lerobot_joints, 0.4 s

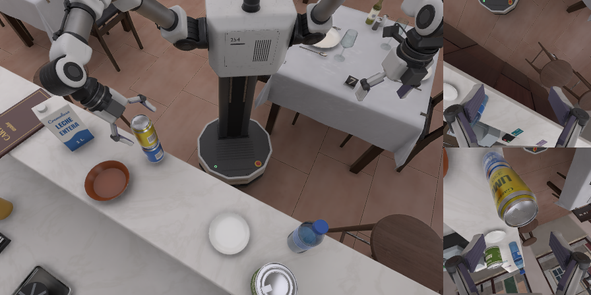R joints 156 28 74 7 -83 -60, 554 -363 231, 4 53 -85, -75 58 33, 96. L joints 156 0 63 0 -93 0, 564 247 313, 0 0 -100, 0 100 0, 96. Torso joints 761. Camera 964 -186 818, -49 5 -87, 8 100 1
{"right_j1.pos": 156.2, "right_j2.pos": 27.8, "right_j3.pos": 74.3, "right_j4.pos": 6.6, "right_j5.pos": -83.2, "right_j6.pos": -59.8, "right_grip.pos": 100, "left_j1.pos": 156.3, "left_j2.pos": 0.0, "left_j3.pos": 62.8, "left_j4.pos": 0.0, "left_j5.pos": -93.4, "left_j6.pos": 0.0, "left_grip.pos": 100, "t1.pos": 760.9}

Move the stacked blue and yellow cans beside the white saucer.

{"right_j1.pos": 154.8, "right_j2.pos": 35.0, "right_j3.pos": 71.3, "right_j4.pos": 8.4, "right_j5.pos": -89.1, "right_j6.pos": -78.1, "right_grip.pos": 100, "left_j1.pos": 156.3, "left_j2.pos": 0.0, "left_j3.pos": 62.8, "left_j4.pos": 0.0, "left_j5.pos": -93.4, "left_j6.pos": 0.0, "left_grip.pos": 100, "t1.pos": 760.9}
